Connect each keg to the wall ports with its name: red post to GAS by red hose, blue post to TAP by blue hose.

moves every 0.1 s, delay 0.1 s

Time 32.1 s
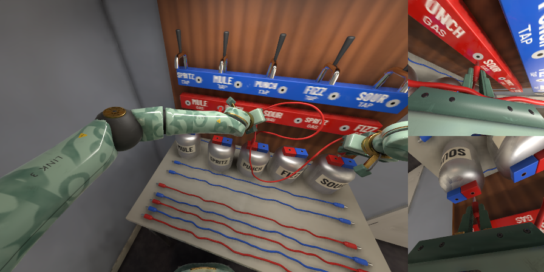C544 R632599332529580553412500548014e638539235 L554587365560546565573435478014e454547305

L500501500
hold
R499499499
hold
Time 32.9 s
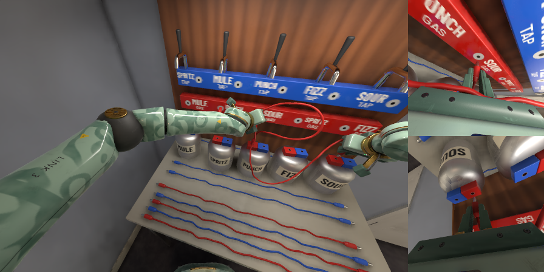C544 R632599333529580553412499548014e638539236 L554587365560546565573436478014e455547305

R502506500 L501500506
R501505499 L501499505
R500505499 L501499506
R500506499 L502499506
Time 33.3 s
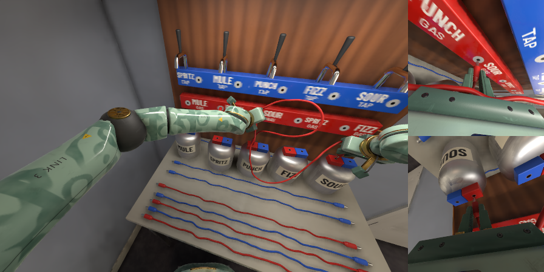C544 R633602333529580553412500548014e638540236 L555588368560546565573436478014e457547304

R500508500 L503500507
R499508500 L502500507
R500505499 L501499505
hold
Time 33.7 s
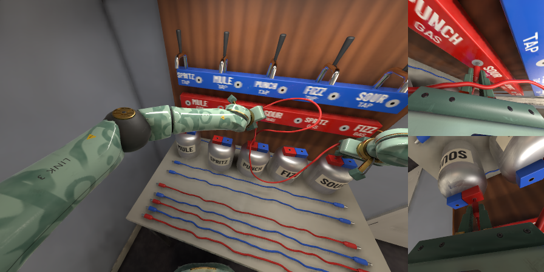C543 R633604333529579553412499548014e638540237 L556588371561546565573435478014e460547304

hold
hold
R500509500 L502500508
R500514500 L503500513
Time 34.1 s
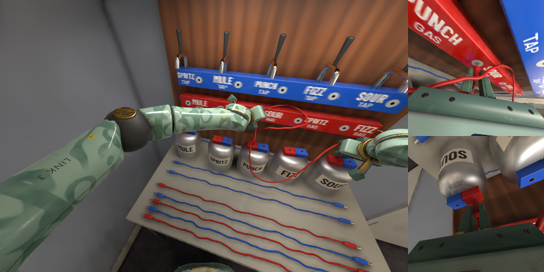C543 R633604333529579554412499548014e638540237 L556588371560546565573435478014e460546304

R500517500 L505501515501499500500
R500519500 L506502516502499500500
R500520501 L506502516
hold
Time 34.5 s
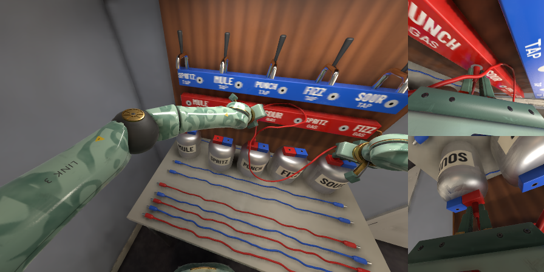C543 R633607334530578555413500548015e639541239 L558588375561546565573435478015e465546304

hold
hold
hold
hold
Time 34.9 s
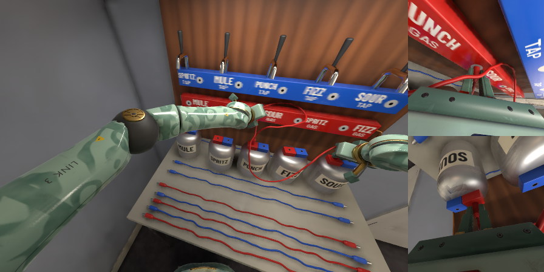C543 R633607334531578555413500548014e639541239 L558588375560546565573436478014e465546304

hold
R501509501 L502501508
R501504501 L500500503501499500500
R501500500 L499500500
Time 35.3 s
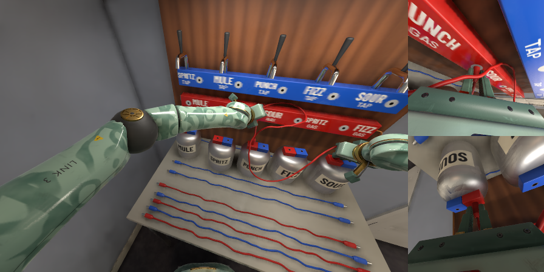C543 R633607333529579554412500548014e638541238 L557588374560546565573436478014e464546303

R501498500 L499499499500500500500
R501497500 L499499498
hold
hold
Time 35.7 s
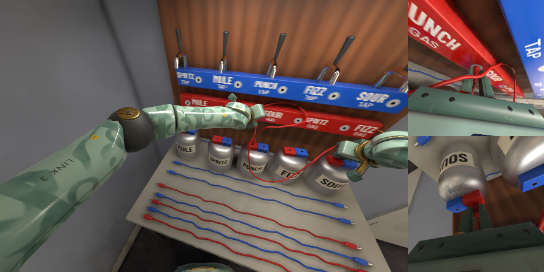C544 R632607332528580552412499548014e638541237 L556587373560546565573436478014e462546303

hold
hold
R499499499500500500500 L499499499
hold
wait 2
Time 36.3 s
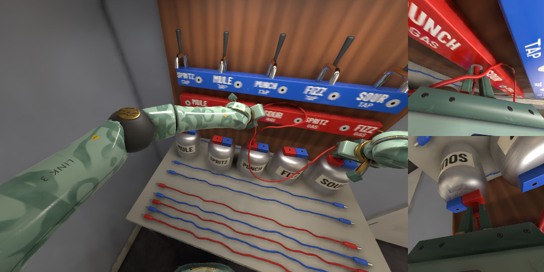C544 R632607333528580552412500548014e638541237 L557588373560546565573436478014e462546303

R499499499500500500513 L499499499500500500513
hold
hold
hold
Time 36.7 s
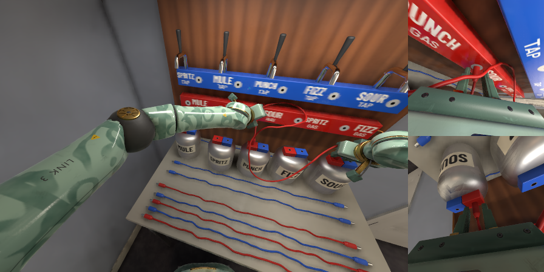C543 R632607333528580552412500548027e638541237 L557587373560546565573436478027e462546303

R500497498 L499499498
R497488493 L494496493
R493478487500500499500 L488492487
R488469480499498498500 L485491482500499500500
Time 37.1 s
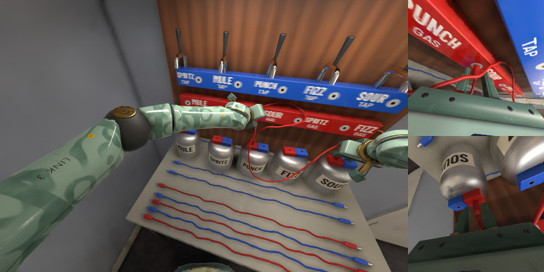C544 R631604331528580552412500548027e638540236 L555586371560546565573436478027e460546304

R485462475497496498500 L484491479500498501500
R483456471496494498500 L484493474499497501500
R481453469494492497500 L482494472499496502500
R478458471490488494500 L478496472498494503500
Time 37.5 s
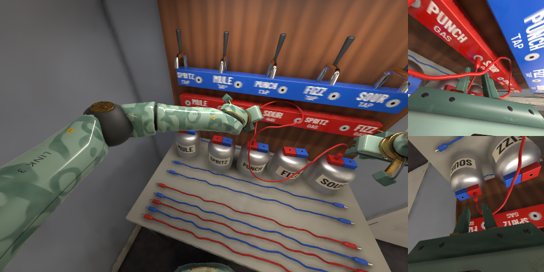C544 R625587320528581551410504543027e638534226 L548583362557547567575436481027e450544306

R477469476487484492500 L474497474498493503500
R479485486485481491500 L472499478497492504500
R482496493484480491500 L470502481497491505500
R483501496483480491500 L468505483497489505500
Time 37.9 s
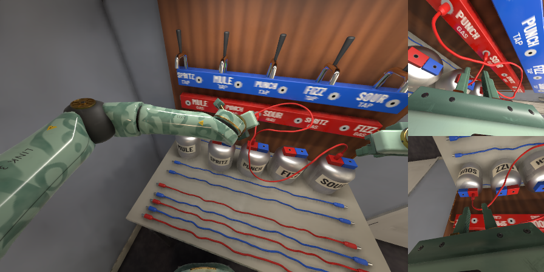C543 R617576312526587542404520518027e638532224 L538582352548552571579440490027e441543307

R483501496483480491500 L466508483497489505500
R483500496484479491500 L465509484497488506500e490496500
R483500496484480491500 L466510485497488506500e492496500
R484500496484480491500 L466512485497488506500e492497500
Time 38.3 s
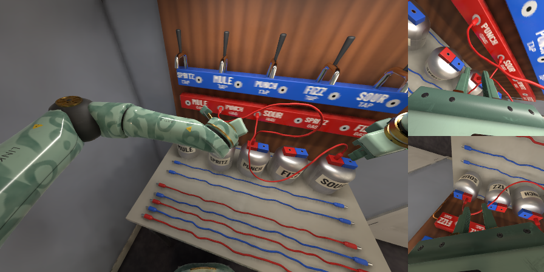C544 R610576310527592529407532483027e638536235 L524584345532557575584446505027e435542307

R484500496484480491500 L466513486497488506500
R484500496485480491500e493507532 L465514487496487506500
R484500496485480491500e492501530 L466515487496486506500
R485500496484480491500e491497530 L466518488496486507500
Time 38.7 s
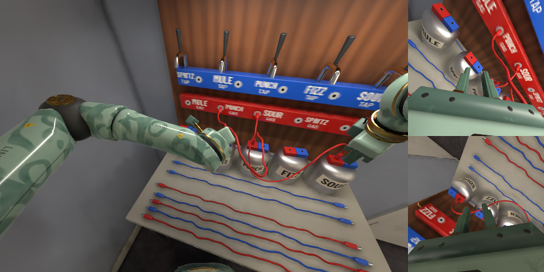C544 R603576309532593517421536450027e636541248 L509589339515562577585452522027e432541306

R485501496484480491500e490492529 L467519490497486507500
R484500497484480491500e490488528 L466522492496486507500
R486500496485481491500e490483524 L468522494496486507500
R489504494485481490500e489483522 L469524494496486507500
